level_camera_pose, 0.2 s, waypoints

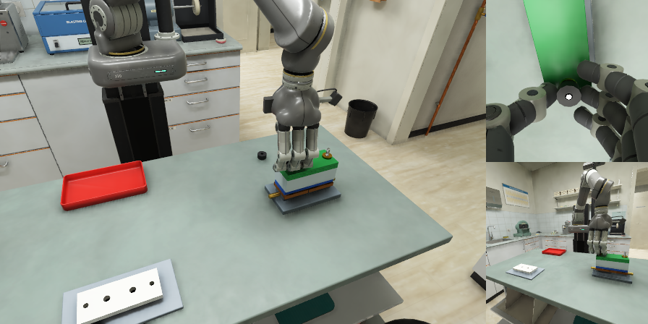R 111 412 571, 1 100 0, 19 0 -98, 23, tips 0 -22 176, 30 19 177, 0 24 178, -30 20 178. Base. Camera 545, 1 60 80, 100 -2 0
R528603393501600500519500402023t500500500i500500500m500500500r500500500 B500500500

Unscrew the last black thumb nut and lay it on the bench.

R527603393501600500561500421007t500509497i500497499m500492498r500497499
